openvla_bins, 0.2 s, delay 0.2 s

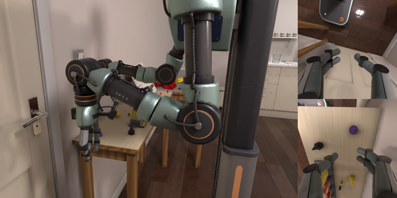R -224 59 1144, -1 96 29, -98 -6 16, 45, tips 0 -31 145, 12 31 146, -12 31 147. L -173 153 633, -2 96 28, -3 28 -96, 34, tips 0 26 145, 12 -25 146, -12 -25 146. Base. Camera 513, 2 -96 -28

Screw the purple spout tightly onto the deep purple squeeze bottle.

120 140 119 128 128 128 92 128 128 128 128 128 128 128 128 128 128 128 128 128 128 128 69 128 128 128 128 128 128 128 128 128 128 128 128
